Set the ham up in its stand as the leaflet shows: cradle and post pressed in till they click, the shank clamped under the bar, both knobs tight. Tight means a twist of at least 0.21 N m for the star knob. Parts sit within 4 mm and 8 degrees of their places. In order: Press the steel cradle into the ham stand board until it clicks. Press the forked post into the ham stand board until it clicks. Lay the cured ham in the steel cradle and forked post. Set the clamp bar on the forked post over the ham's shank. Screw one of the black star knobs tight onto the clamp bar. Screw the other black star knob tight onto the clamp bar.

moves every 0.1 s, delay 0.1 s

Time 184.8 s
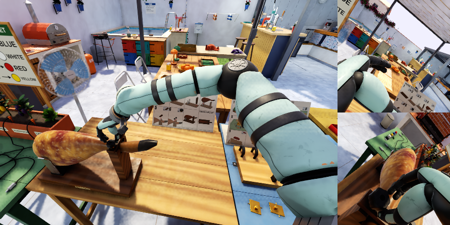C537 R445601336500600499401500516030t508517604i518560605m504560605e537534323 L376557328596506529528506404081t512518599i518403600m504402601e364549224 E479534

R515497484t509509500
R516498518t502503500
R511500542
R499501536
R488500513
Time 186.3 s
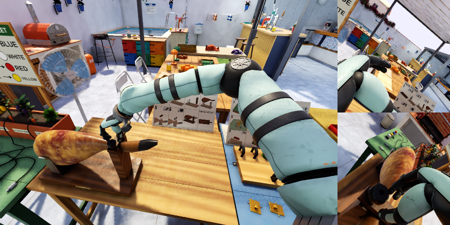C537 R446601340500600499401500516028t513519605i518560605m504560605e538534324 L376557329596506529528506404081t512518599i518403600m504402601e365549224 E479534

R504497462t505502500
R515497484t509509500
R517499519t503504500
R511500542t501501500
R499501535
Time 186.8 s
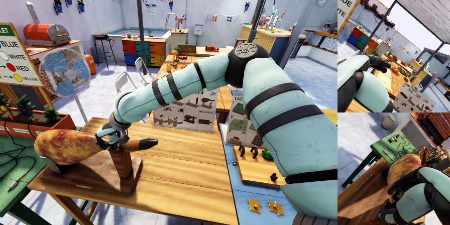C537 R449600332500600500401500516029t513519605i518560605m504563606e540528325 L376556329596506529528506404081t512518599i518403600m504402601e365549226 E479534

R488500512t499500500
R486498479
R491497456e485476490
R504497462t505502500e496478492
R515497485t510509500e509490498
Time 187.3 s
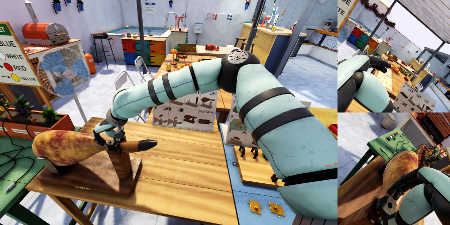C537 R444601331500600499401500516036t505511605i518560605m504560605e535528322 L376557328596506529528506404081t512518599i518403600m504402601e364548223 E479534

R517499519t503503499
R512500542t501501500
R499501535t499500500
R488500512
R486498479
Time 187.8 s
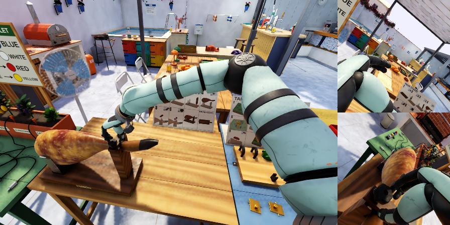C537 R449601340500600499401500516029t513519604i518561605m504560605e540532325 L376557329596506529528506404081t512518599i518403600m504402601e365549225 E479534

R491497456
R504497462e495479492
R515497485t509509500e508488497
R517499518t503503500
R513500541t501501500
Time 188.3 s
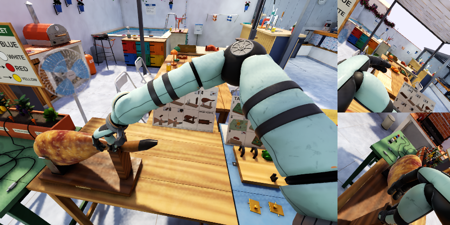C537 R448600329500600500401500516029t512518605i518560605m504560605e537524322 L376556328596506529528506404081t512518599i518403600m504402601e365549225 E479534

R510501535
hold
hold
hold
hold
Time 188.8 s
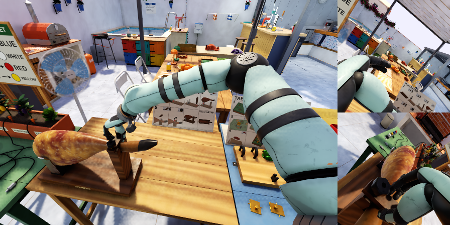C537 R451601340500600499401500516028t513519605i518560605m504560605e542531324 L376557328596506529528506404081t512518599i518403600m504402601e364548224 E479534

hold
hold
R501499499
hold
hold
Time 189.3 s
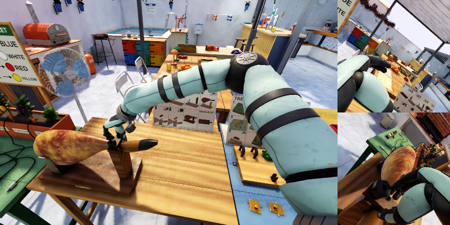C537 R451601340500600499401500516028t513519605i518559605m504560605e542531324 L376557329596506529528506404081t512518599i518403600m504402601e365549225 E479534

hold
hold
R491499501
R482498498
R484498477
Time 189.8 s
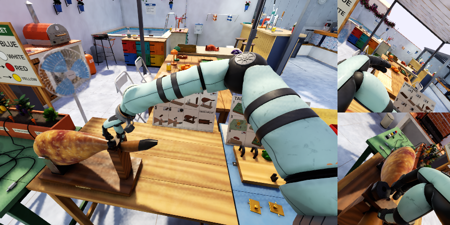C537 R449601340500600499401500517028t513519605i518559605m504560605e540532325 L376557329596506529528506404081t512518599i518403600m504402601e365549225 E479534

R492498459
R505498464e496477491
R516498485t509511500
R517498517t502504500
R512499541t500501500
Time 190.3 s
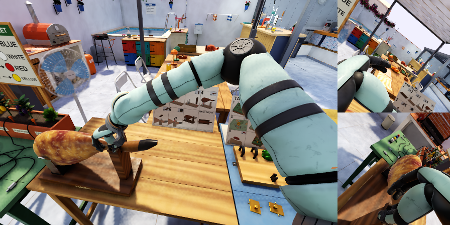C537 R447600328500600500401500516029t513518605i518559605m504560605e537524322 L376557328596506529528506404081t512518599i518403600m504402601e365549225 E479534

R499501535
R488501513
R486499480
R491496456e483474488
R504496461
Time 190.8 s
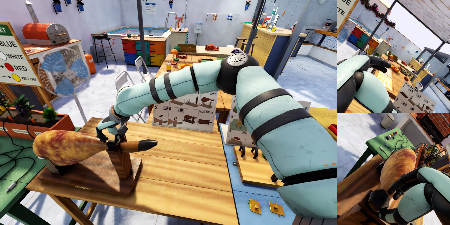C537 R445601336500600499401500516030t507517605i518560605m504560605e536530322 L376557328596506529528506404081t512518599i518403600m504402601e364548224 E479534

R515497484t509510500
R517499518t503504499
R512500542t501501500
R500501535
R489501513t499499500
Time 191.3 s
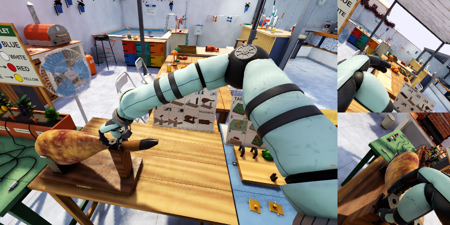C537 R450600337500600500401500516030t513520604i519563606m504562606e541529325 L376557329596506529528506404081t512518599i518403600m504402601e365549227 E479534

R486498479
R490496455e482473487
R503496462
R514497485t508509500
R516499519t503503500
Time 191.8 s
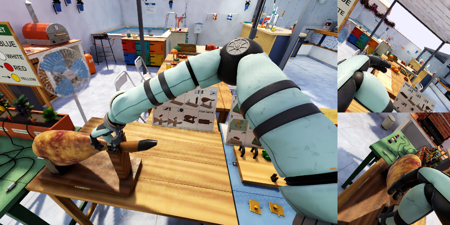C537 R445600328500600500401500516031t511516605i518560605m504560605e534523320 L376556328596506529528506404081t512518599i518403600m504402601e365548224 E479534

R511500543t501501500
R500501535
R490500512
R486498478
R491497455e482473487
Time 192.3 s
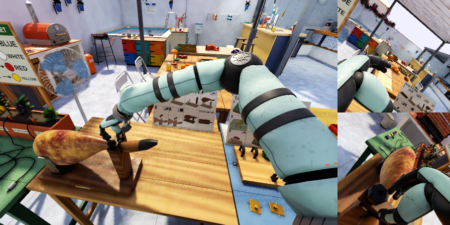C537 R446601339500600499401500516028t513519604i518560605m504560605e537531323 L376557329596506529528506404081t512518599i518403600m504402601e364548224 E479534

R503497462
R513497485t507509500
R515499519t502503500
R512500542t500501500
R505501532
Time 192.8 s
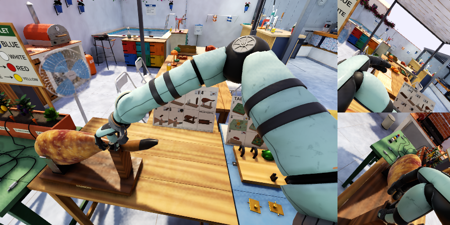C537 R449600332500600500401500516028t513519605i518560605m504561605e538525323 L376557329596506529528506404081t512518599i518403600m504402601e365549226 E479534

R498500509
R494498488
R495497478
R498497484
hold
